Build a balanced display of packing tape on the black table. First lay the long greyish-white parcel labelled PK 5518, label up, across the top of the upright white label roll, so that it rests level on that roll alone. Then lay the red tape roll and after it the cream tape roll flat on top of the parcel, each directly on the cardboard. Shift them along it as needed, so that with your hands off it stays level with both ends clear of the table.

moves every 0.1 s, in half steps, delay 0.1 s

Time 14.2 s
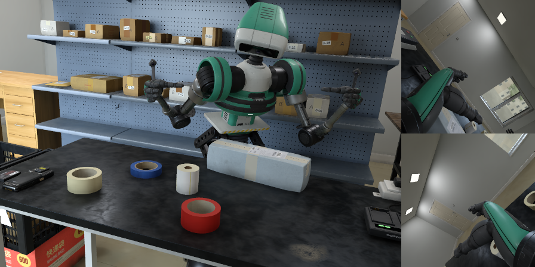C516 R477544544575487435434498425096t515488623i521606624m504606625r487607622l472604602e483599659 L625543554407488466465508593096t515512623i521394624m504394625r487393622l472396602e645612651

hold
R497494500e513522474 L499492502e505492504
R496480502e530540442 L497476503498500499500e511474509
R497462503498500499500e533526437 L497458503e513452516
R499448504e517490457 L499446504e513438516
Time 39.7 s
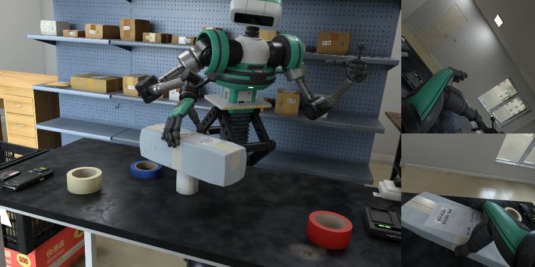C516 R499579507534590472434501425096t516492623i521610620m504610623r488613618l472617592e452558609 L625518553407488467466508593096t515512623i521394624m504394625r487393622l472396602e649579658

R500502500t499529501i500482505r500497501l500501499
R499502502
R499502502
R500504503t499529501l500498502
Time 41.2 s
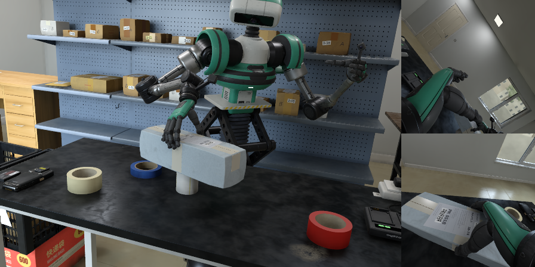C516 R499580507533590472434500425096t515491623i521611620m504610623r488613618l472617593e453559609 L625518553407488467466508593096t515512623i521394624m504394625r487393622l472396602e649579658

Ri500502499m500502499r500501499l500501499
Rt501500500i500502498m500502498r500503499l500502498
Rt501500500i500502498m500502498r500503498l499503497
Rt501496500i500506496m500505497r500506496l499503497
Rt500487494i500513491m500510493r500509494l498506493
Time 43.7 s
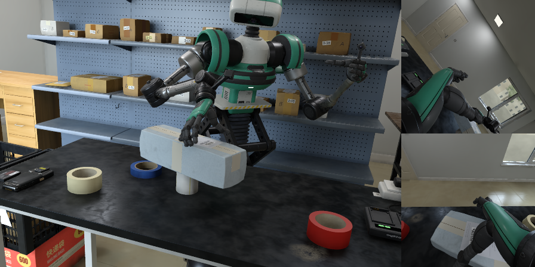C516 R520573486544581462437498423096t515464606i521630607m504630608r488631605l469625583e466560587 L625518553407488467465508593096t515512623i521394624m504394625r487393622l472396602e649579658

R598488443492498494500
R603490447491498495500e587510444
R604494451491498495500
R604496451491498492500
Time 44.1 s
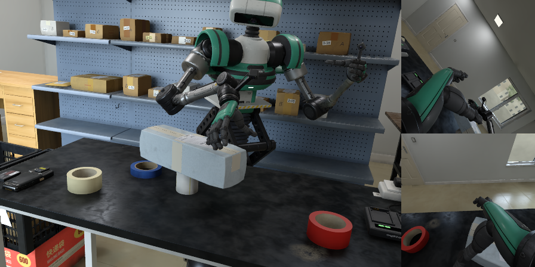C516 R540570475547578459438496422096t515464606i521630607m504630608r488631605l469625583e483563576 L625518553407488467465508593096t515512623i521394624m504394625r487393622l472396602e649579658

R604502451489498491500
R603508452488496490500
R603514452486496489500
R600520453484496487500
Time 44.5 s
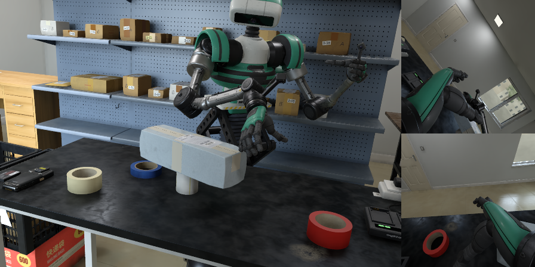C516 R561571465553572455440494421096t515464606i521630607m504630608r488631605l469625583e501563570 L625518553407488467465508593096t515512623i521394624m504394625r487393622l472396602e649579658

R597526450483494486500
R593530446481494485500
R579526453483496486500
R559518465489496491500
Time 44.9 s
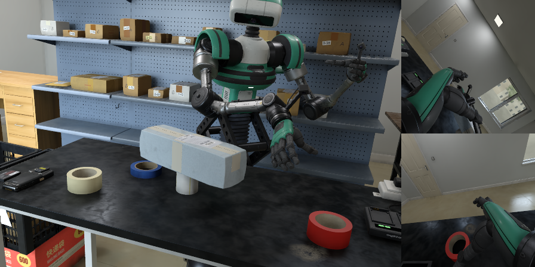C516 R580575454561561450442491419096t515464606i521630607m504630608r488631605l469625583e518559567 L625518553407488467465508593096t515512623i521394624m504394625r487393622l472396602e649579658

R534510481494498495500
R515504491
R503502500
hold
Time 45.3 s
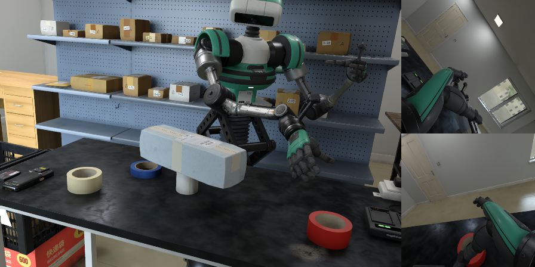C516 R587577450564557448443490419096t515464606i521630607m504630608r488631605l469625583e523557566 L625518553407488467465508593096t515512623i521394624m504394625r487393622l472396602e649579658

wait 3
R502500501
hold
hold
R500500500
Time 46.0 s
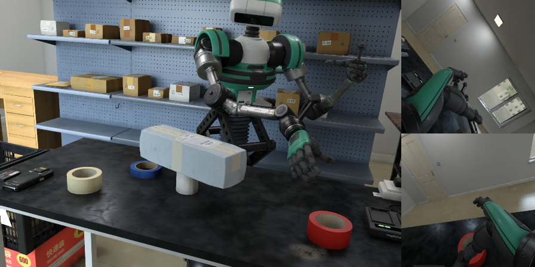C516 R587577450564557448443490419096t515464606i521630607m504630608r488631605l469625583e524557566 L625518553407488467466508593096t515512623i521394624m504394625r487393622l472396602e649579658

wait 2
R499500502 L500500500
R502512501e505518504 L500510500e504510501
R502532501e516544508 L501528498e507526501
R503554500502500501500e524570512 L503548497502500501500e509542502
R503560500e527580514 L503558497e509552502
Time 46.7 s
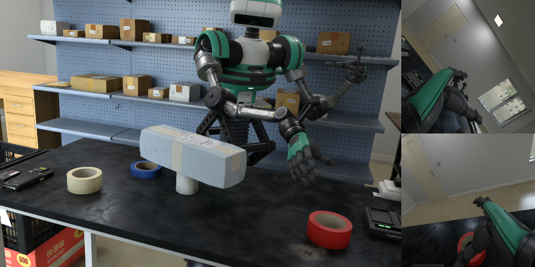C516 R587581451564557448443490419096t515464606i521630607m504630608r488631605l469625583e526564568 L625522553407488467465508593096t515512623i521394624m504394625r487393622l472396602e650584659

R503558500e527580511 L500558497e509554502
R502550501500500500500e521574509 L498548499e510552500
R500540500e519570508 L499540502e513548497
R502536501e522570508 L500540503e514548499
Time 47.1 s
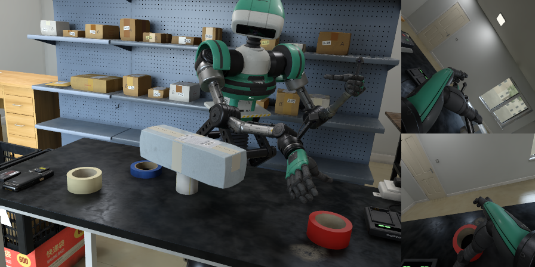C516 R587593450563558449443490419096t515464606i521630607m504630608r488631605l469625583e531580570 L625533553407487466465508594096t515512623i521394624m504394625r487393622l472396602e652594659

R502534501498500499500e526570509 L499536504e515548497
R502522501e529568508 L497524503e522542492
R500502500498500499500e529540508 L496506505498500499500e519522492
R500492500e519514505 L497496503
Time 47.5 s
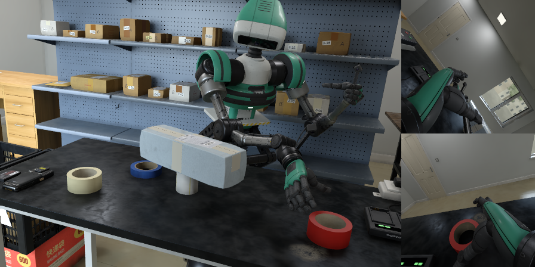C516 R587599450563557448443490419096t515464606i521630607m504630608r488631605l469625583e536593572 L625540553407488466465508593096t515512623i521394624m504394625r487393622l472396602e656603658

L499492504
hold
hold
hold
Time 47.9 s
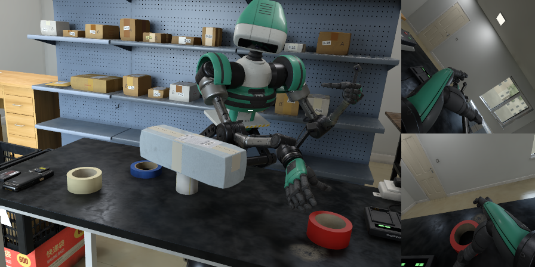C516 R587598450564557448443490419096t515464606i521630607m504630608r488631605l469625583e537592572 L625538554407488466465508593096t515512623i521394624m504394625r487393622l472396602e656602658

R503514497e490500497
R504528495i500499500r500499501l500499501e482498490
R506544492t500501501i500499501m500499501e477496487
R508554491t500502503i500497503m500498503r500497502l501498502e479490485
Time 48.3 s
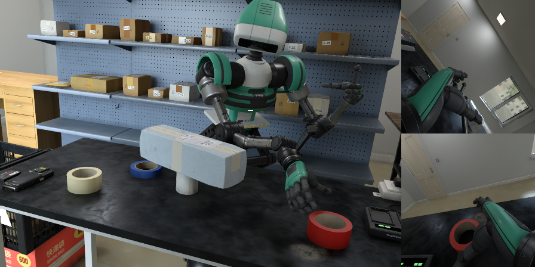C516 R588602450563557448443490419096t515464606i521629607m504630608r488630605l469624584e534592570 L625539554407488466465508593096t515512623i521394624m504394625r487393622l472396602e656602658

R510556490t500503503i500499501m500499501l501499502e485486483
R510548490t500501501i500498502m500498502r500498502l500500501e493484484
R508536494t500501500i500498501m500499500l500499502
R507522495t500505503i500495503m500497501
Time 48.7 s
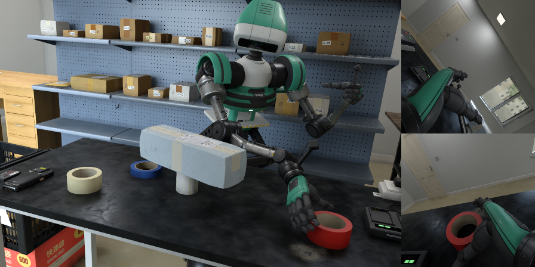C516 R590612448564557448443490419096t515466609i521627610m504628610r488628607l470624585e533589567 L625539553407488466465508593096t515512623i521394624m504394625r487393622l472396602e656602658

R504510498t501500500i500499501m500499500
Rt500503503i500498502m500499501
Rt500498500i500502499m500500501
Rt500502502i500498501r500494505l502495505
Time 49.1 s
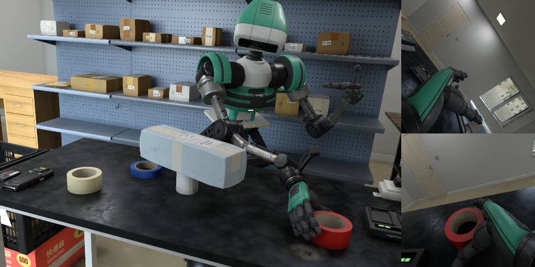C516 R591614447564557448443490419096t515469611i521624612m504626611r488627608l470622587e534588567 L625539554407488466465508593096t515512623i521394624m504394625r487393622l472396602e656602658

Rt500500501i500498502m500499502r500497502l501498502
Rt500504503i500496504m500496504r500494504l501496504
Ri500496503m500495504r500494504l501497503
Rt500503502i500494504m500494504
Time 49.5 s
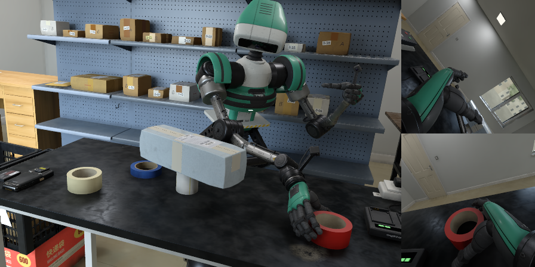C516 R591614447564557448443490419096t515472614i521621615m504623615r488621613l472618592e534588567 L625539553407488466465508593096t515512623i521394624m504394625r487393622l472396602e656602658

Rt500502501i500494504m500494504r499495503l500497503
Rt500502501r499495503l500496504
Rt500503501i500495503m500495503r500496503l500496504
Rt500503502i500495503m500495503r500497503l500495504
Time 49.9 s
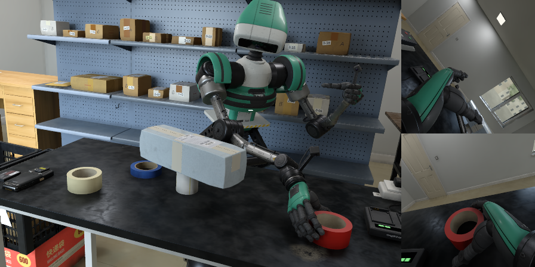C516 R591614447564557448443490419096t515475615i521615619m504617619r487614617l472613596e534588567 L625539553407488466465508593096t515512623i521394624m504394625r487393622l472396602e656602658

Rt500504503i500495503m500495503r500496503l500495504
Rt500504503i500501500m500496503r500495503l500494505
Rt500505503m500496503r500494503l500492505
Rt500504502m500495503r500494502l500495503
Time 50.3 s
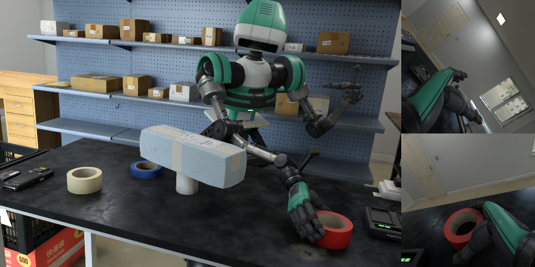C516 R591614447564557448443490419096t515480619i521613620m504611623r487609621l472605602e534588567 L625539553407488466465508593096t515512623i521394624m504394625r487393622l472396602e656602658

Rt500505503i500500499m500495502r500494501
Rt500505503m500494501r500495500
Rt500505503m500495501r500495500
Rt500507502i500501499m500501500r500495500
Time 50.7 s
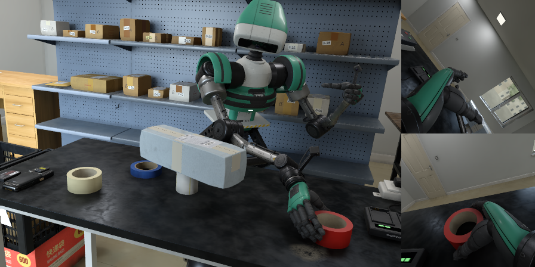C516 R591614447564557448443490419096t515486622i521613619m504605625r488602622l472602603e534588567 L625539553407488466465508593096t515512623i521394624m504394625r487393622l472396602e656602658

Rt500503501m500499500r500502500l500501500
Rt500510503i500497502m500495501r500504500
Rt500520504i500492503m500492501r500504500
Rt500526504i499489504m500491501r500501500
Rt500522503m500489501r500498501
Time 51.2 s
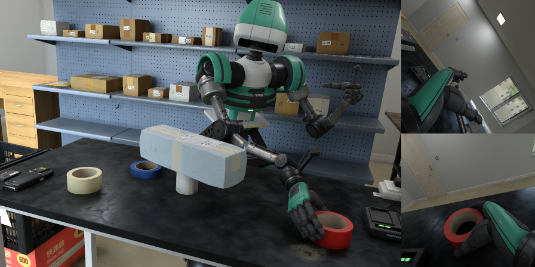C516 R591614447564557448443490419096t515493624i521611620m504607625r487604622l472602604e534588567 L625539553407488466465508593096t515512623i521394624m504394625r487393622l472396602e656602658

Rt500521503i499489504m500484501r500497501l500499500
Ri500488504
Rt500521503
R500500500500500500500m501485501r500499500
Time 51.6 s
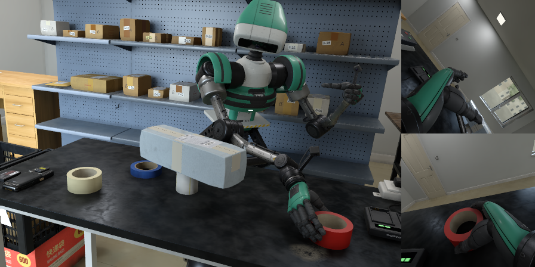C516 R591614447564557448443490419096t515493624i521610621m504606625r487602622l473598606e533588567 L625539553407488466465508593096t515512623i521394624m504394625r487393622l472396602e656602658

hold
hold
R499486502
R490468502500498500500
R475438505500496500500e453510495
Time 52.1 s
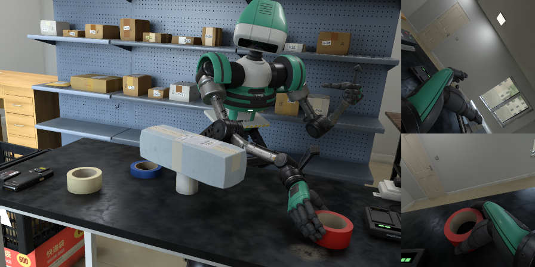C516 R590612447564557448443490418096t515493624i521610621m504606625r487602622l473598606e533589567 L625539553407488466465508593096t515512623i521394624m504394625r487393622l472396602e656602658

R460418514500494500500e435512494
R448406522500490500500e433514500
R440408526500488500500e435514504
R432410530500488500500e428510503
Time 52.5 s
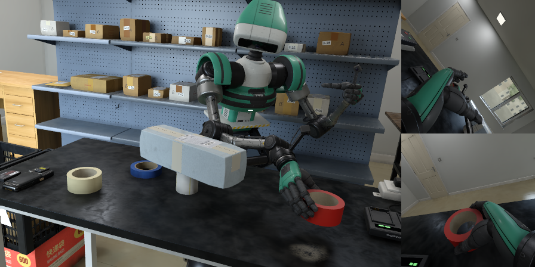C516 R580595451566557452447489416096t515493624i522610621m504606625r487602622l473598606e520592567 L625539553407488466465508593096t515512623i521394624m504394625r487393622l472396602e656602658

R428414534500488500500e423504502
R427416539500486500500e422498504
R425420542500486500500t499523503i499490503m501485501r501498500e421494505
R421426547500486500500
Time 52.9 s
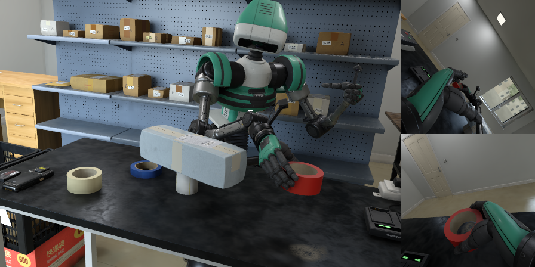C516 R566579459570557457455489411096t515493624i521610621m504606625r487602622l473598606e505592568 L625539553407488466465508593096t515512623i521394624m504394625r487393622l472396602e656602658

R420432551501486498500
R418440557501484498500
R415446560500484500500
R413458563500486500500
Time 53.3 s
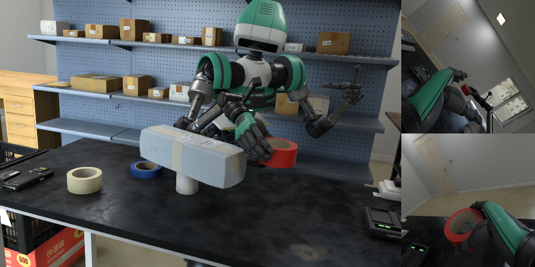C516 R550567470574557464464489407096t515493624i521610621m504606625r488602622l473598606e489591572 L625539553407488466465508593096t515512623i521394624m504394625r487393622l472396602e656602658

R410466566500488500500
R409478568501490498500
R407486566500490500500
R406498565500492500500
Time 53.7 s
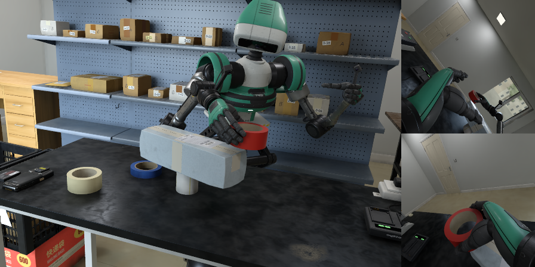C516 R532563484576557470470489405096t515493624i521610621m504606625r488602622l473598605e475591583 L625539553407488466465508593096t515512623i521394624m504394625r487393622l472396602e656602658

R405502562500494500500
R412508555501496498500
R422510545501496498500
R438512535
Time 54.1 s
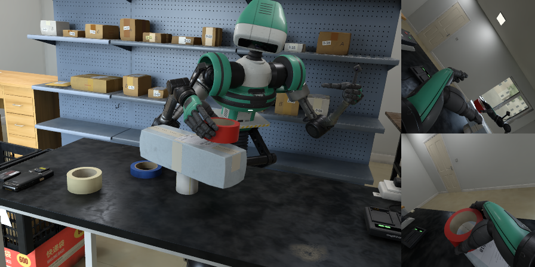C516 R515564495577557472473489404096t515493624i521610621m504606625r488602622l473598605e471595595 L625539554407488466465508593096t515512623i521394624m504394625r487393622l472396602e656602658

R454508525500498500500t500521503i498491503r500497501
R470506514500498500500
R484504507
R493502502
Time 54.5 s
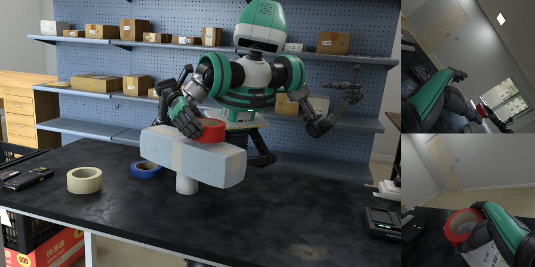C516 R508566498578557473474489404096t515493624i521610621m503606625r487602622l473598605e470597600 L625539553407488466465508593096t515512623i521394624m504394625r487393622l472396602e656602658

R497500500r500499500
hold
hold
R500500500
R500504500
